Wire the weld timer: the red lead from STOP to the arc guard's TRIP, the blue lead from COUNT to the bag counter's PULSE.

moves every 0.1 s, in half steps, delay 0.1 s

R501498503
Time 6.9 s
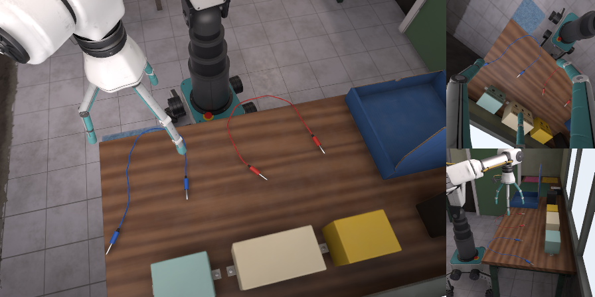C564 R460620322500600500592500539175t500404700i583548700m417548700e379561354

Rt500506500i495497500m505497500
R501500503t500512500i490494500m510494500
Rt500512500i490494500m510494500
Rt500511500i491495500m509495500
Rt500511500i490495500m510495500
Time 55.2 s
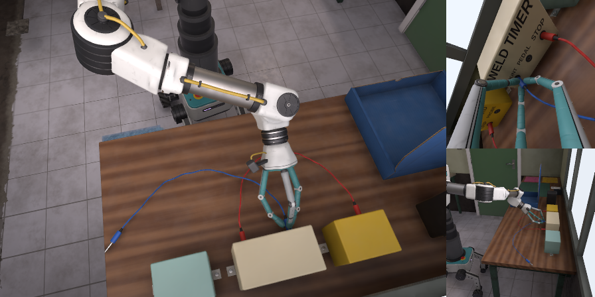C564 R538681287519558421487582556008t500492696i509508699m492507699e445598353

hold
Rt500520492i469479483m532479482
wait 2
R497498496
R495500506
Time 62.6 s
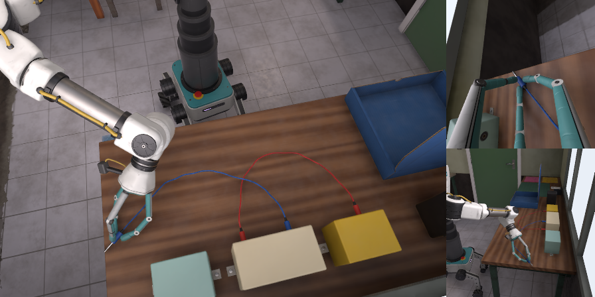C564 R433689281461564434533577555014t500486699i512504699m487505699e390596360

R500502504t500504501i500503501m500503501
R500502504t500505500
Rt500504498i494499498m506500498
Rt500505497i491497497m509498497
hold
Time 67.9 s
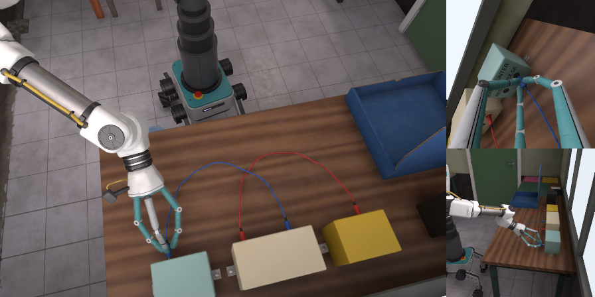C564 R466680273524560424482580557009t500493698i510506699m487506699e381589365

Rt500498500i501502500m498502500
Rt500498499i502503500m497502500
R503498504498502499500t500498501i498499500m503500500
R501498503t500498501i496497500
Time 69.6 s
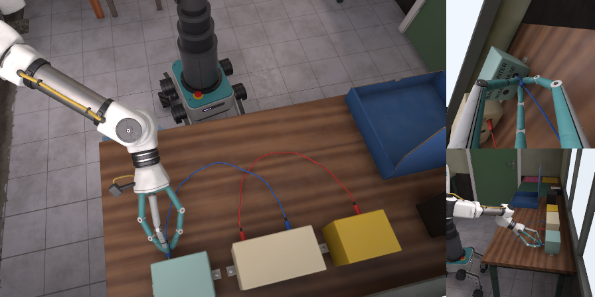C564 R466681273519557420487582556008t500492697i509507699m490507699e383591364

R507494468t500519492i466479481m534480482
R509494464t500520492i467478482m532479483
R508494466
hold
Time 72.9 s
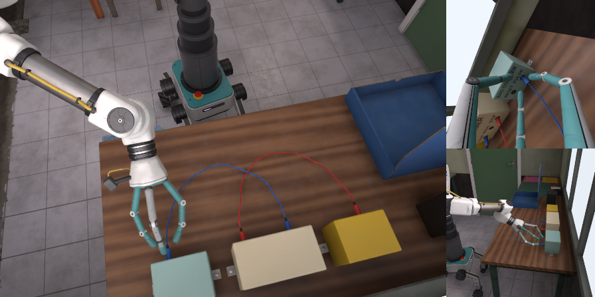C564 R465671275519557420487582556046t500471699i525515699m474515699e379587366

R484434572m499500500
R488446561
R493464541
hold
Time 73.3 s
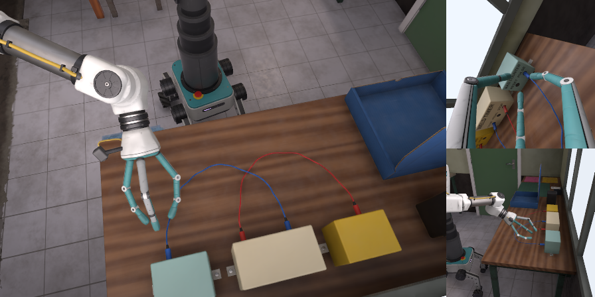C564 R463660286519557420487582556049t500469699i527516699m473515699e371584372

hold
hold
hold
hold
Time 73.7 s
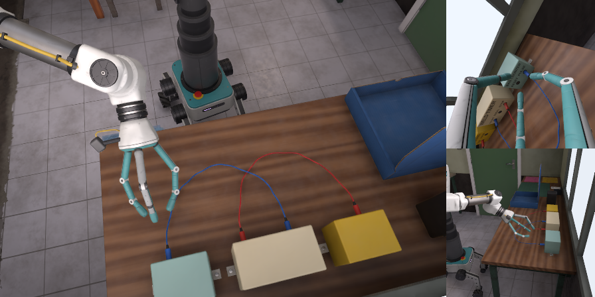C564 R462658289519557420487582556049t500469699i527516699m473515699e369584373

hold
hold
hold
hold
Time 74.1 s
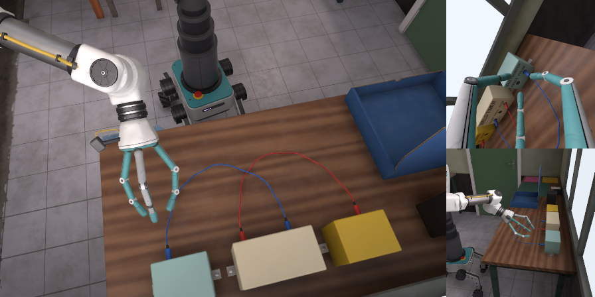C564 R462658289519557420487582556049t500469699i527516699m473515699e369584373

hold
hold
hold
hold
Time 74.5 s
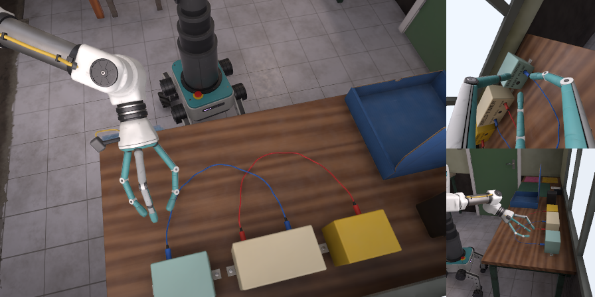C564 R462658289519557420487582556049t500469699i527516699m473515699e369584373

done
